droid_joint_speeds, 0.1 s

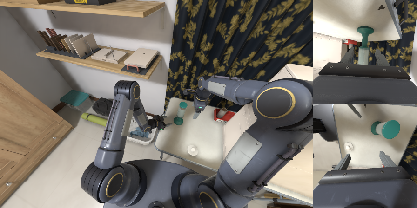R joints -26 29 -23 96 -11 59 105, 472 -182 304, 0 0 -100, 100 -6 0, 90. L joints -13 68 -12 113 -42 -56 -5, 494 -27 115, 54 -71 -46, 80 60 0, 66. Torso joints 533. Base. Camera 49 10 843, 64 8 -77, 13 -99 0

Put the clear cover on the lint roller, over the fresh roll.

[-0.01, -0.09, -0.02, 0.10, -0.03, -0.02, -0.01, 0.18, 0.03, -0.03, -0.02, 0.06, -0.04, -0.04, -0.02, 0.40, 0.003, 0.000, 0.000, 0.00]
